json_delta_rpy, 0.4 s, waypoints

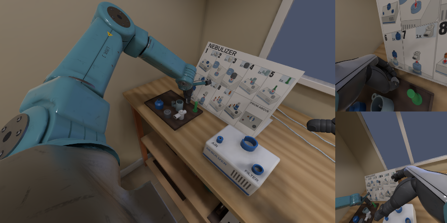R 399 46 362, 8 90 -42, 100 -8 4, 96, tips 15 -12 123, 21 106 124, 4 106 125. L 557 482 44, 15 -9 -98, -51 -86 0, 14, tips 15 -32 124, 24 -61 125, 6 -62 126. Base. Head 53 42. Camera 117 67 494, 44 59 -67, 80 -60 0

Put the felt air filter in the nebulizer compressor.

{"right": {"position": {"x": -0.3, "y": 0.0, "z": 0.2}}, "left": {"position": {"x": -8.0, "y": -28.5, "z": 75.3}, "rotation": {"roll": 0.2, "pitch": 0.1, "yaw": -13.2}, "grip": 0.16, "thumb": {"thumb_x": 0.0, "thumb_y": 1.0, "thumb_z": 0.0}, "index": {"index_x": 0.2, "index_y": -0.2, "index_z": 0.1}, "middle": {"middle_x": 0.1, "middle_y": 0.3, "middle_z": 0.0}}}
